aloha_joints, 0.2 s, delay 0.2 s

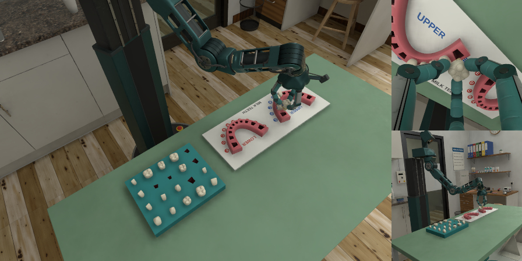R joints -2 36 77 40 -101 114, 575 89 98, 0 0 -100, -17 -99 0, 26, tips 0 -20 153, 19 11 152, -19 11 152. Torso joints 716. Base. Camera 702 -605 776, -39 48 -78, 83 56 -7
[-0.040, 0.632, 1.352, 0.694, -1.758, 1.996, 0.18, 0.000, -0.020, 0.153, 0.019, 0.011, 0.152, -0.019, 0.011, 0.152, 0.716, 0.000, 0.000, 0.000]

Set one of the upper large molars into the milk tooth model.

[-0.042, 0.625, 1.318, 0.691, -1.723, 1.971, 0.08, 0.000, -0.014, 0.150, 0.012, 0.007, 0.149, -0.011, 0.006, 0.149, 0.716, 0.000, 0.000, 0.000]
